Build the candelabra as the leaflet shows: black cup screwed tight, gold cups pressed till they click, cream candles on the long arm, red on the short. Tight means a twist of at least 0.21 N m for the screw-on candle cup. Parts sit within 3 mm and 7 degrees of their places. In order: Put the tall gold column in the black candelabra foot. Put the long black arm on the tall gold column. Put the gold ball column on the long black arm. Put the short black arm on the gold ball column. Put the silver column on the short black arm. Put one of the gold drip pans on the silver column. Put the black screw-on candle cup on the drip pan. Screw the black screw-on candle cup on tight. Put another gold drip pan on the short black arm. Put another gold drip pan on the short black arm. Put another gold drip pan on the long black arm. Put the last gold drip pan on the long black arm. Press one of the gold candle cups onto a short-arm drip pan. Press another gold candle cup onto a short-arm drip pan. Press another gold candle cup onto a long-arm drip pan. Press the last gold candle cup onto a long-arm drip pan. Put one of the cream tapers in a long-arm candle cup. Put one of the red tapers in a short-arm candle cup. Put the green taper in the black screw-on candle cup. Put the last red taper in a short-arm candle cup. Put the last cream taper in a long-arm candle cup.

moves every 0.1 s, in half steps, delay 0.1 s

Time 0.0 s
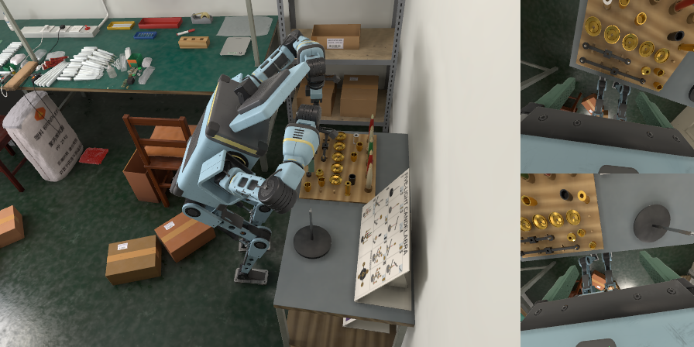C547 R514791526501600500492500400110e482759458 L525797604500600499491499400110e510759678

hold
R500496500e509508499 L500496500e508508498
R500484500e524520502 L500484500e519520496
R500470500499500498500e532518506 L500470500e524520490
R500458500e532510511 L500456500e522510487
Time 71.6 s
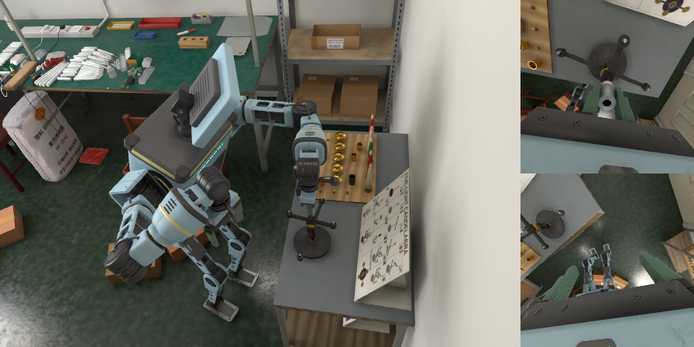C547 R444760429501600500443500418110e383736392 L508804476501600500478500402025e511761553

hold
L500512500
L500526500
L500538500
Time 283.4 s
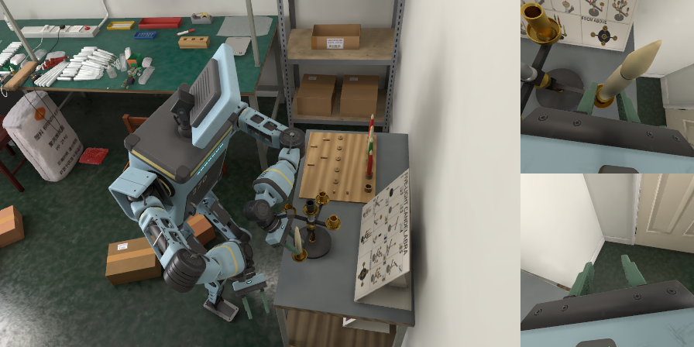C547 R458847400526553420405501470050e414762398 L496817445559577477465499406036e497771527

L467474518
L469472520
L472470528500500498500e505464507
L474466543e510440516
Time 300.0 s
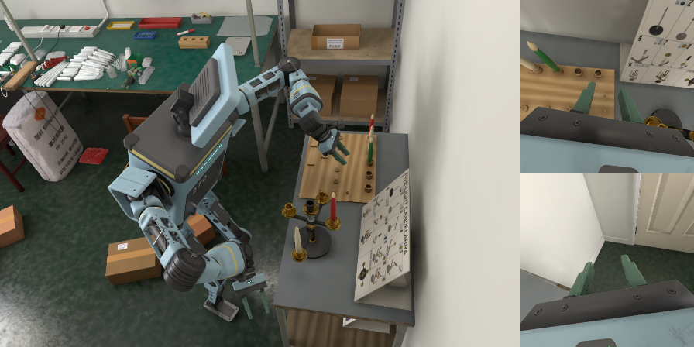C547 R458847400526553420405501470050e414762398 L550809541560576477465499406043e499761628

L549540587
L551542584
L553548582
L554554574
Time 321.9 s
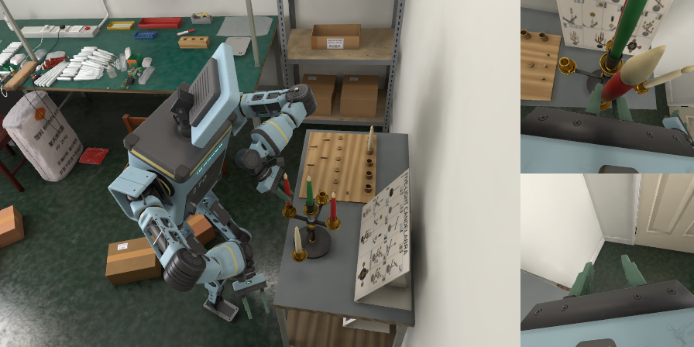C547 R458847400526553420405501470050e414762398 L491796484560577478466500406018e508743554

hold
hold
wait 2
L500500502
L500502502
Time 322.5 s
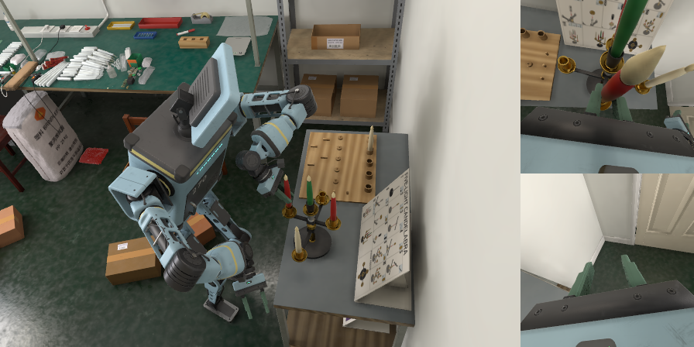C547 R458847400526553420405501470050e414762398 L491797484560577478466500406018e508744554

L500508502
L500510500
L500512500
L500512500
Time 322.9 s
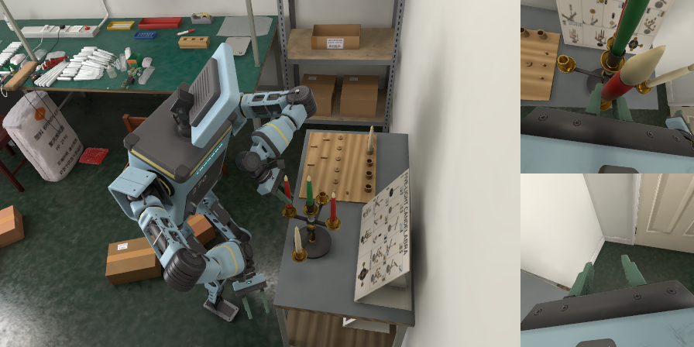C547 R458847400526553420405501470050e414762398 L491798484560577478466500406018e508745554

L500512500
L500510500
L500510500
L500512500
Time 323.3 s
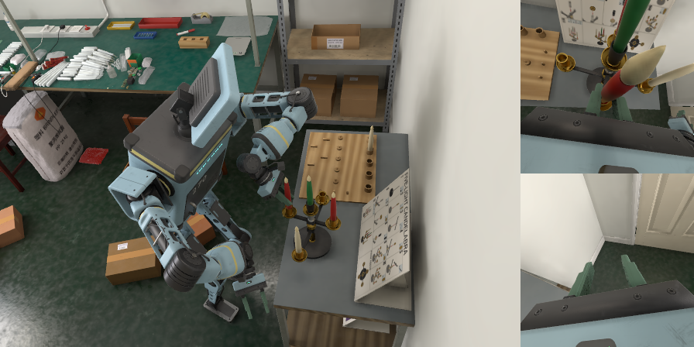C547 R458847400526553420405501470050e414762398 L491801484560577478466500406018e509746553

L500512500
L500510500
L500510500
L500512500
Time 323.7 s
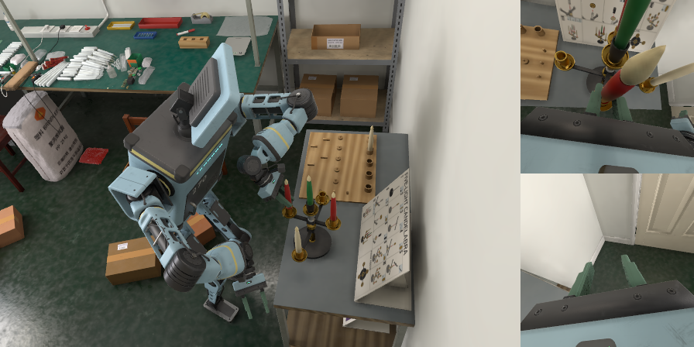C547 R458847400526553420405501470050e414762398 L491803484560577478466500406018e509747553

L500512500
L500508500
L500504500
hold
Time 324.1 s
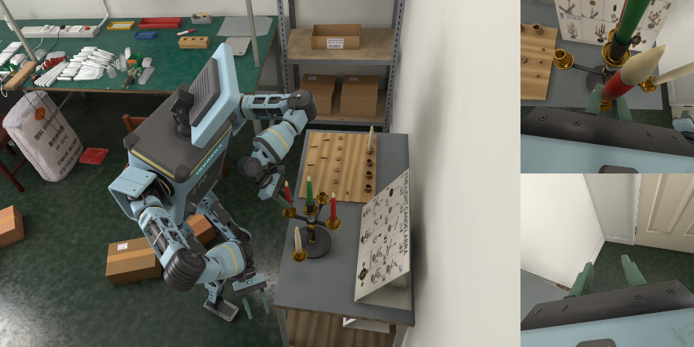C547 R458847400526553420405501470050e414762398 L491805484560577478466500406018e509749552

hold
hold
hold
hold
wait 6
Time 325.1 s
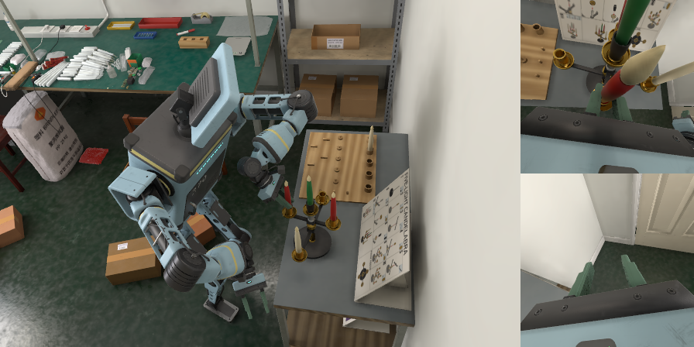C547 R458847400526553420405501470050e414762398 L491805484560577478466500406018e509749552

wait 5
L500500500
hold
hold
hold
L500500500500500500517
hold
hold
hold
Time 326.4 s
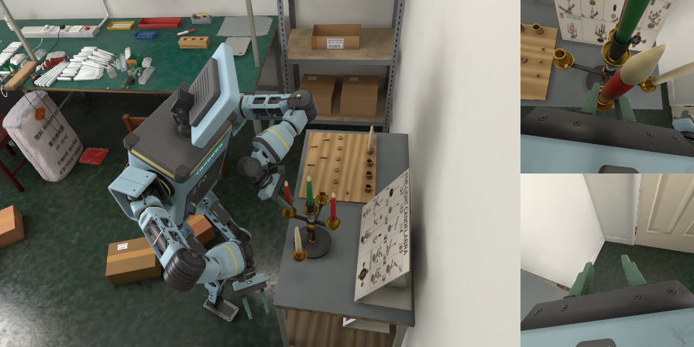C547 R458847400526553420405501470050e414762398 L491805484560577478466500406034e509749552

L498498502
L487492504
L477484509e493478493
L464474513e484452488
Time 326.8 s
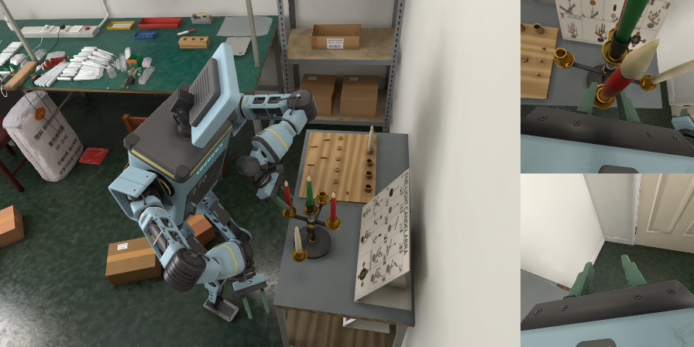C547 R458847400526553420405501470050e414762398 L489804485560577478466500406035e509748552

L459470519e481446489
L461468521e479446491
L472472526500498500500e482452502
L486478530e492466515
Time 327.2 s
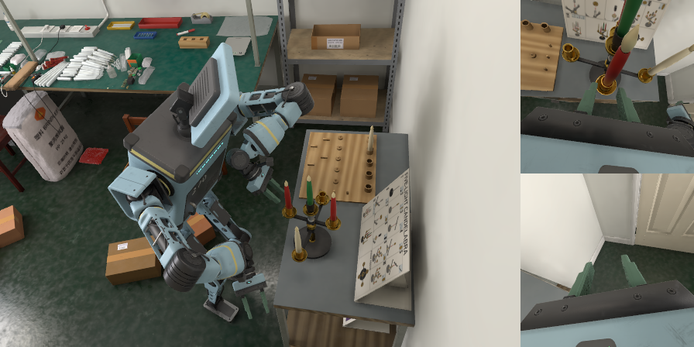C547 R458847399526553420405501470050e414762398 L481797489561576478466500406035e505738550

L507490535500498500507
L535502541
L560512547500496500500
L580526551
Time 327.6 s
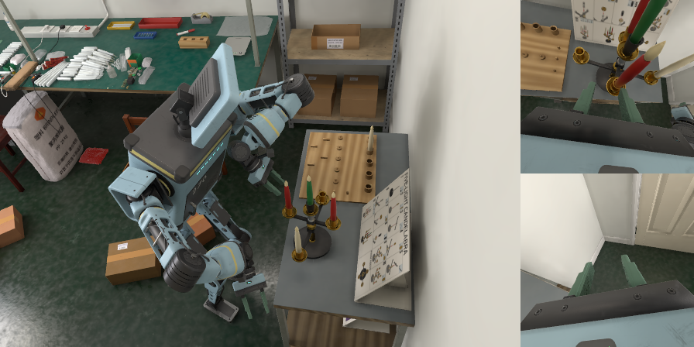C547 R458847399526553420405501470050e414762398 L485796497561576478467500406042e506734557

L588530552500496500500
L587534556500494500500
L587534558500494500500
L584534562502494500500e500528601
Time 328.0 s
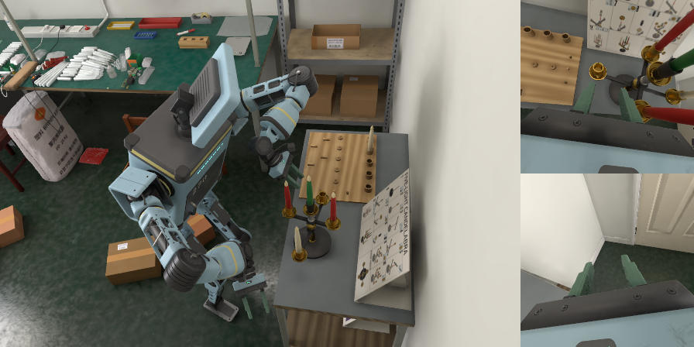C547 R458847400526553420405501470050e414762398 L504803509561577481471499404042e511741578

L580532567500492500500e492524602
L575530575500492498500
L570528580500494498500
L565528584500494500500
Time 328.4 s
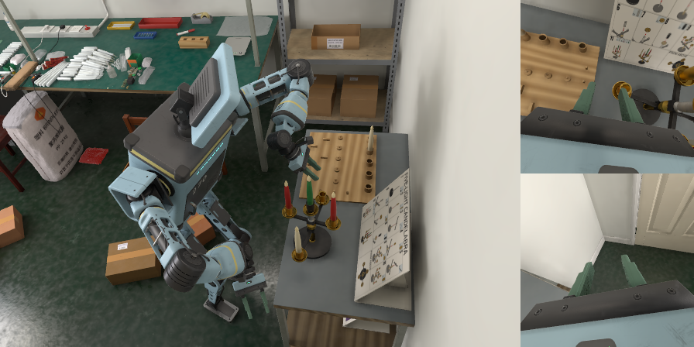C547 R458847400526553420405501470050e414762398 L521810524563576484476500403042e510747601

L563526585500494500500
L561524587500494500500
L560524589500492500500e450528586
L560526589500492500500e449526576
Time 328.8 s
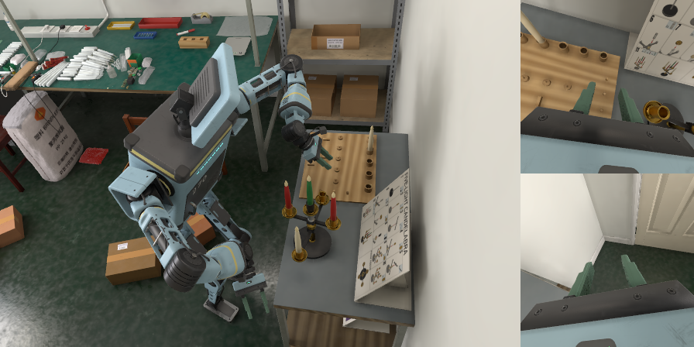C547 R458847400526554420405501470050e414762398 L535815542563577487480499402042e502755622

L561526587500494500500e451524562
L563528585500494500500
L567522582500494498500
L568530582500494500500
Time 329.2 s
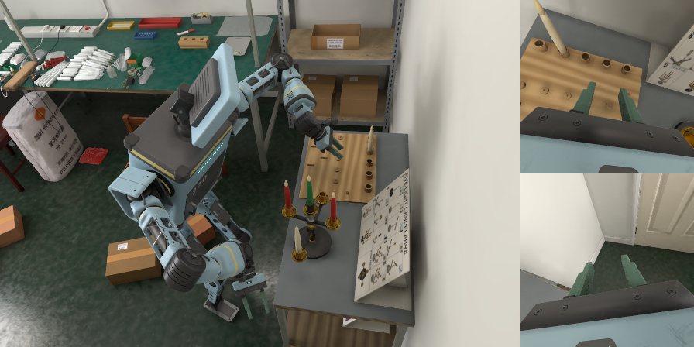C547 R458847399526553420405501470050e414762398 L549821561564576489485499401042e491761637

L570530578500494500500
L572530577500494500500
L573532573
L573534571500496498500
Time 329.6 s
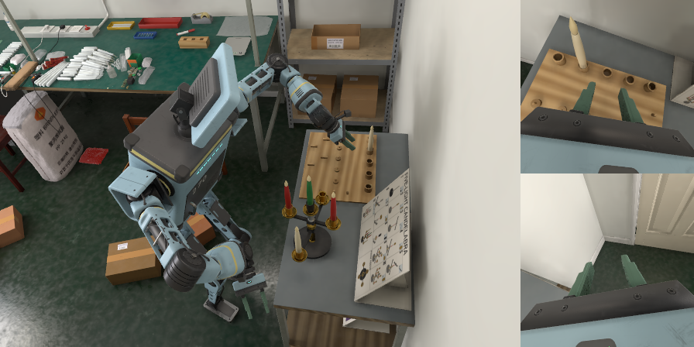C547 R458847400526553420405501470050e414762398 L564827578564576492489499401042e486764642

L572534564500496498500
L560530551
L544524532500498500500
L526518516
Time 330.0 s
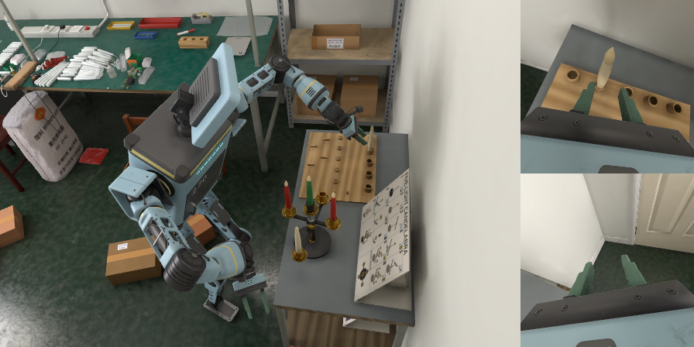C547 R458847400526553420405501470050e414762398 L579834590565576493491499400042e487765641

L511514506
hold
hold
hold
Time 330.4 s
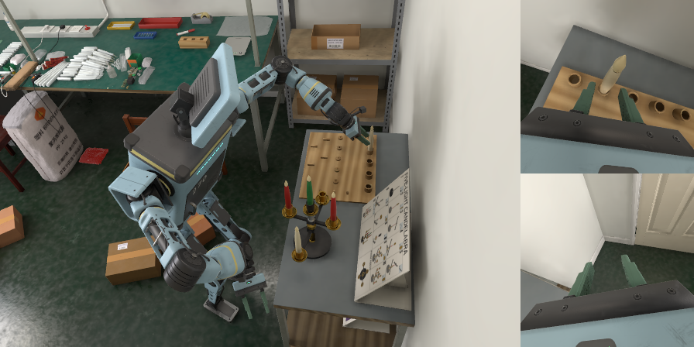C547 R458847400526553420405501470050e414762398 L581837592565576493491499400042e489765639

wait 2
L506508501
L510516499
L516528498
L520534499
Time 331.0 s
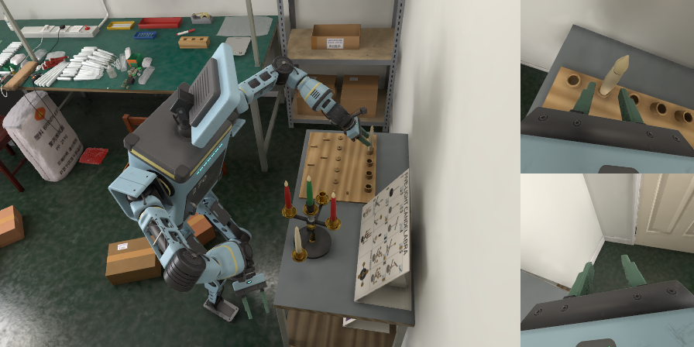C547 R458847400526553420405501470050e414762398 L582839592565576493491499400042e490766638

L520534499
L516528498
L512520500
L508514499
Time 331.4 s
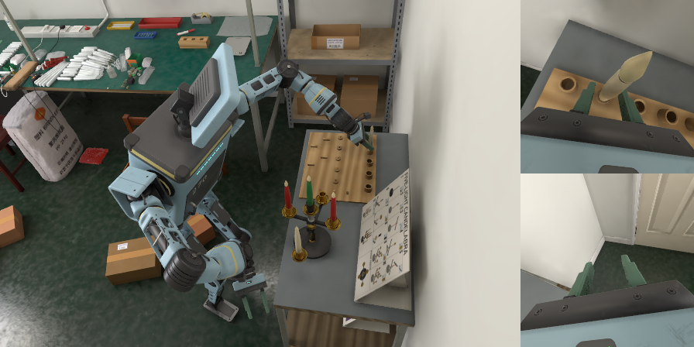C547 R458847400526553420405501470050e414762398 L587846591565576494491499400042e495767633

hold
hold
L500500500
hold
L500500500500500500471
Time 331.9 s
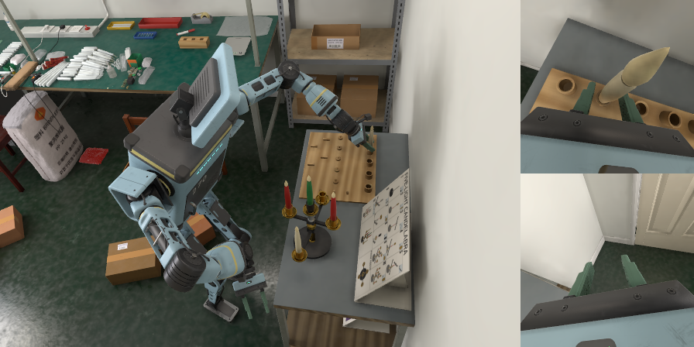C547 R458847400526553420405501470050e414762398 L587847591565576494491499400042e496768632

hold
hold
hold
hold
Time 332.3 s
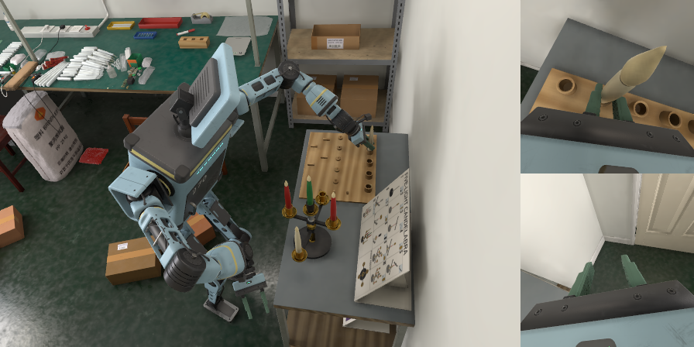C547 R458847400526553420405501470050e414762398 L587847591565576493491499400019e496768632

hold
L500498500500500500493
L500488500500500500504
L500474500
L500462500
L500460500
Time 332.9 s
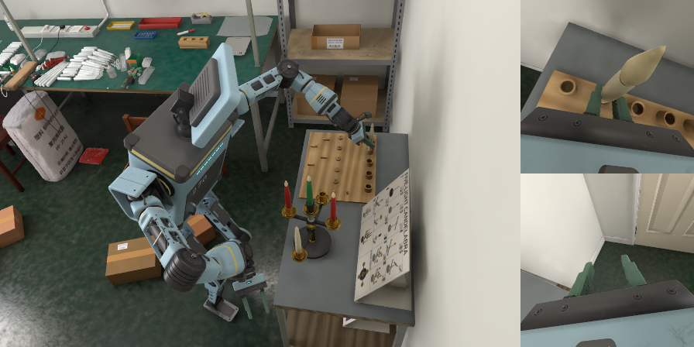C547 R458847400526553420405501470050e414762398 L587843591565576493491499400019e495767633

L497468495
L493478489
L483478475
L471474460
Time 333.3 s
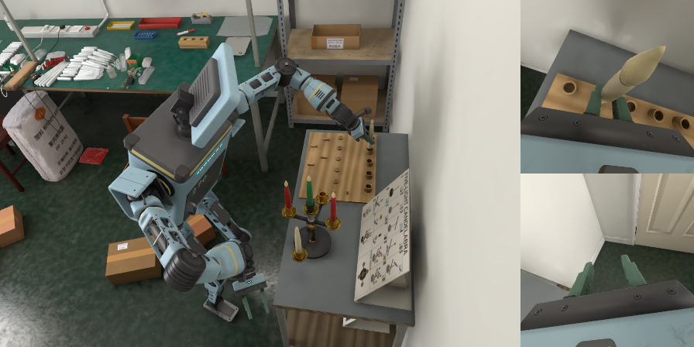C547 R458847400526553420405501470050e414762398 L586837589565576493491499400019e493765635

L458468442500502500500
L449464428
L444464422500502500500
L442464419500504500500
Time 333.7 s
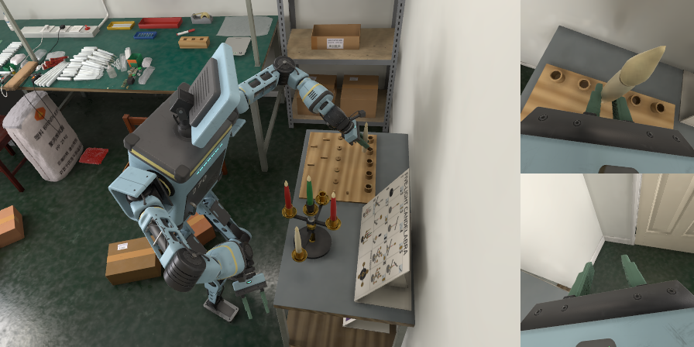C547 R458847400526553420405501470050e414762398 L576830576565576493490499400019e492764636

L442466419
L442466419500502500500
L443466417500504500500e527480465
L443466417
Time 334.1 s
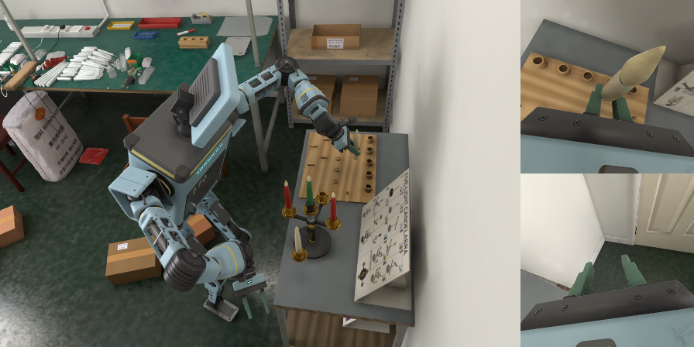C547 R458847400526553420405501470050e414762398 L563822559565576492488499401019e495763632

L440468419500504502500
L438472419
L440472419500502500500
L440476419500504500500e533474434
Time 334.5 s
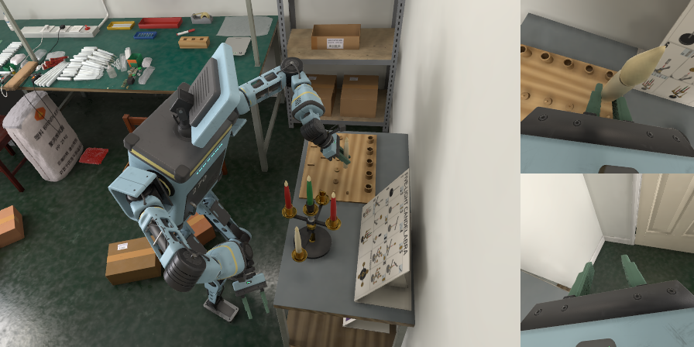C547 R458847400526553420405501470050e414762398 L550815541564576490486499401018e502759623

L441476417e533472424
L441474417500502500500
L439476417500502500500
L440478419500504500500
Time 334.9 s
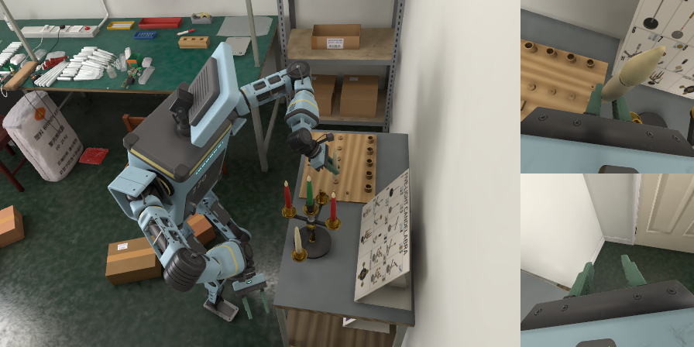C547 R458847400526554420405501470050e414762399 L537810524564576489484499401018e509754607

L446482426
L454488437
L468496457e506488444
L481504475
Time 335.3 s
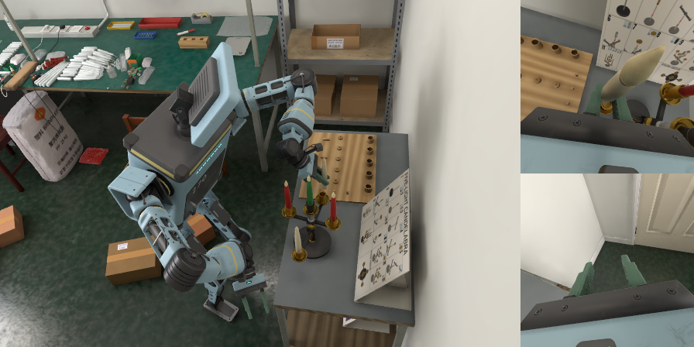C547 R458847399526553420405501470050e414762399 L526807509564576488482500402018e513751589

L493512489500502500500
L498516498
L500514500
hold
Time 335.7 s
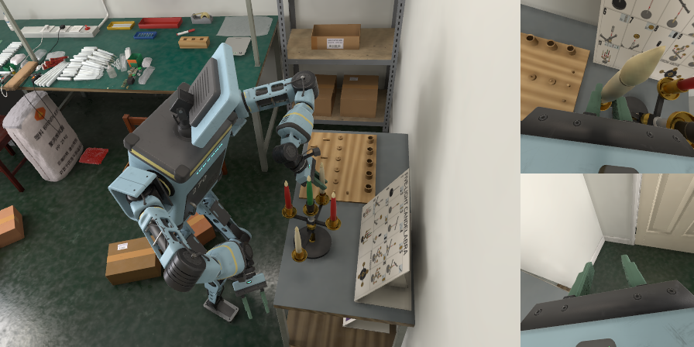C547 R458847400526553420405501470050e414762398 L524810507564576488482500402018e514751585

hold
hold
L500502502
hold
L498504502
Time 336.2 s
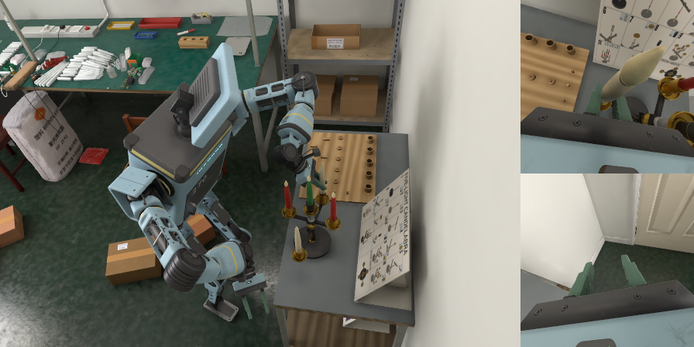C547 R458847399526553420405501470050e414762398 L524810507564576488482500402018e514751585

L498506500
L500510500
L502510500
L500510500
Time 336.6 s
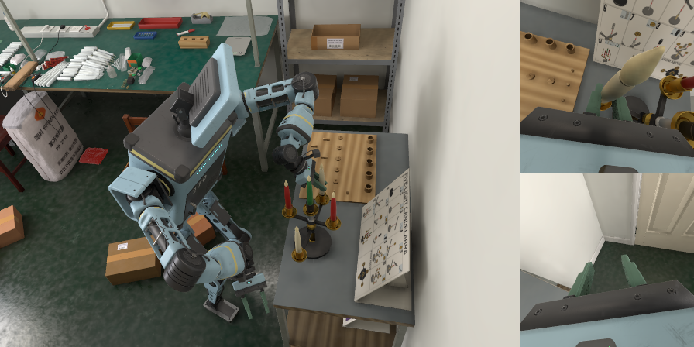C547 R458847400526553420405501470050e414762398 L524812507564576488482500402018e514752585

L500510500
L500510500
L500510500
L500510500
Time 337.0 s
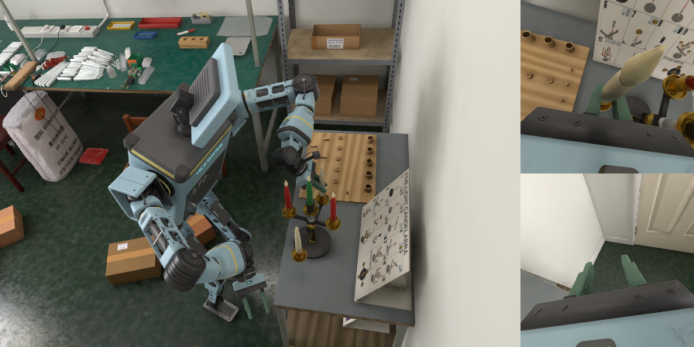C547 R458847400526553420405501470050e414762398 L524814507564576488482500402018e514753584

L500510500
L500510500
L500510500
L500508500
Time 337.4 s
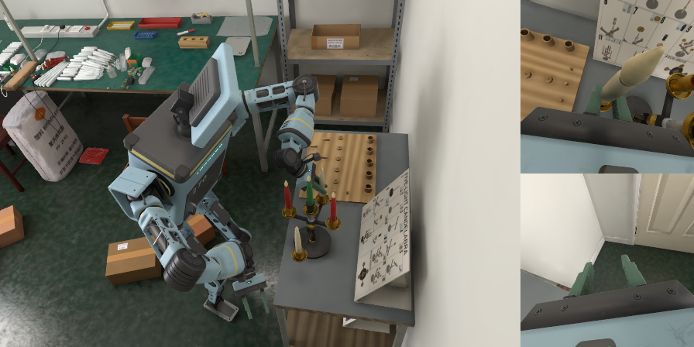C547 R458847400526553420405501470050e414762398 L524816507564576488482500402018e514755584

L500508500
L500510500
L500510500
L500508500
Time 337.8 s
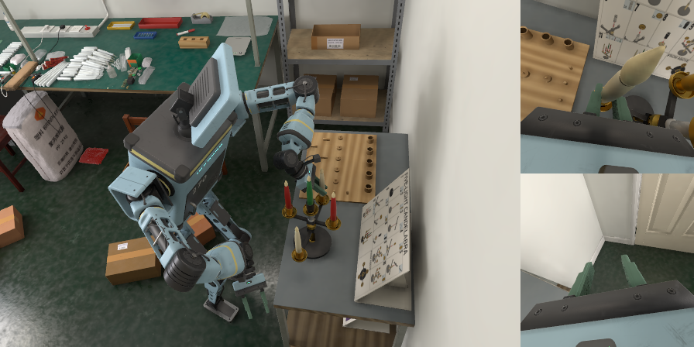C547 R458847400526553420405501470050e414762398 L524818507564576488482500402018e514756584

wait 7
L500502500
hold
hold
hold
L500502500500500500517
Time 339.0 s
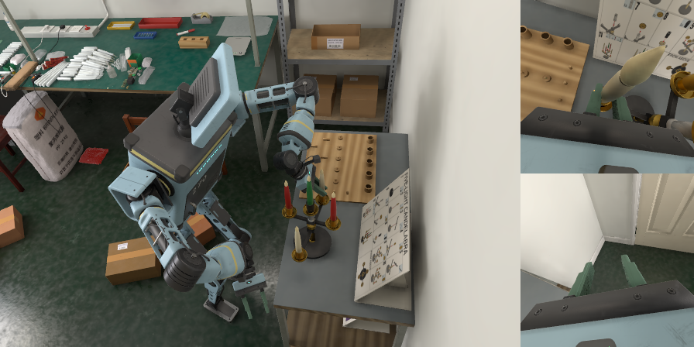C547 R458847400526553420405501470050e414762398 L524818507564576488482500402018e514756583

hold
hold
hold
L496496501
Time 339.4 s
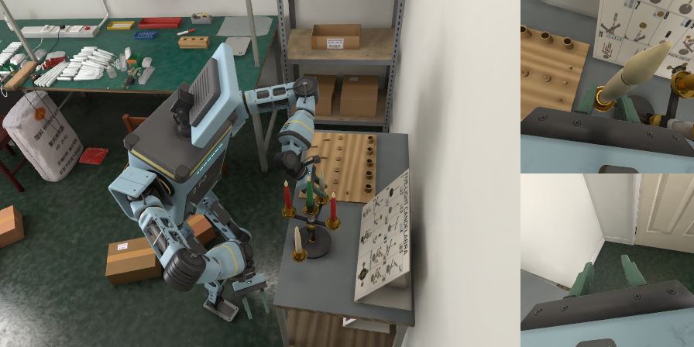C547 R458847400526553420405501470050e414762398 L524819507564576488482500402035e514756583

L488492502
L473480504
L455468508500498500500
L448464513
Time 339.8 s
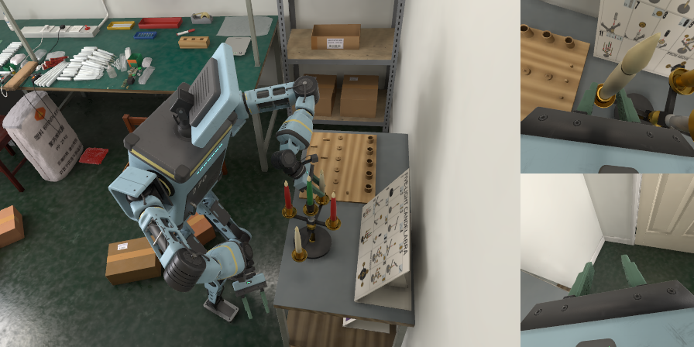C547 R458847400526553420405501470050e414762398 L521817507564576488482500402035e514755583

L455470516500496500500
L471480522500496500500
L488488529500496500500
L508494544500494500500
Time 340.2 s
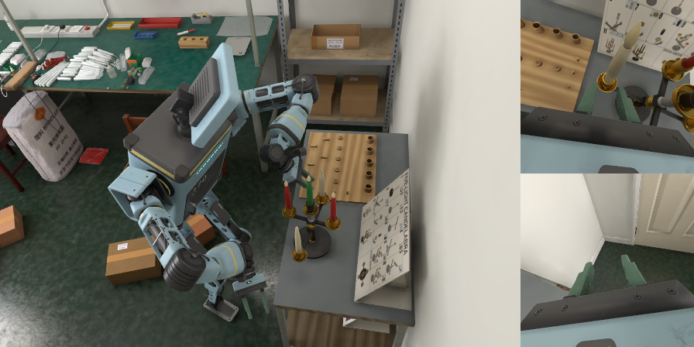C547 R458847399526553420405501470050e414762398 L512810511564576489484500401035e514752583

L526498560500492500500e491494565
L545500569500492500525
L561500569500492500500
L566500564502492500500
